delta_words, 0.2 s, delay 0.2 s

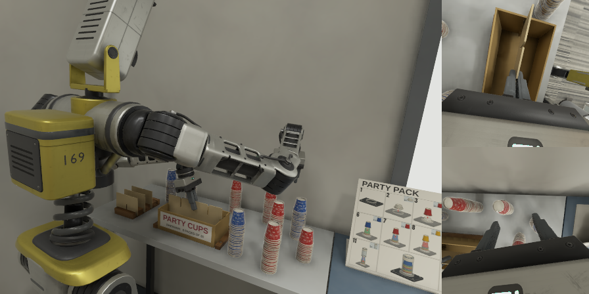R 272 332 1004, 7 92 40, 98 0 -18, 69. L -68 453 958, 31 94 -15, -44 0 -90, 3. Base. Camera 555, 2 22 98, 100 -7 0

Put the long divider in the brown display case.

R right 0 L down 36 tipaway 0 close 3 B500500500
